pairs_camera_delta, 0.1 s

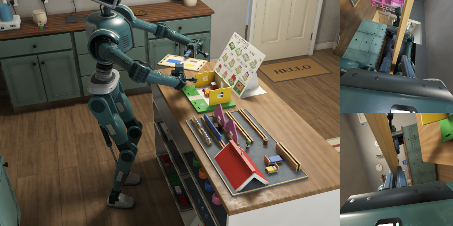R 56 -266 2188, 4 -53 85, 2 85 53, 8. L 95 -320 2262, -40 50 -76, -2 -84 -54, 28. Base. Camera 1213, -2 -84 -54

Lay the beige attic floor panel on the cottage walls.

R: position x=+0 y=-1 z=+0 rotation rx=+0.2 ry=+0.1 rz=-0.1 grip=-8 | L: position x=+2 y=-2 z=+3 | base forward=+0 left=+0 turn_left=+0.0
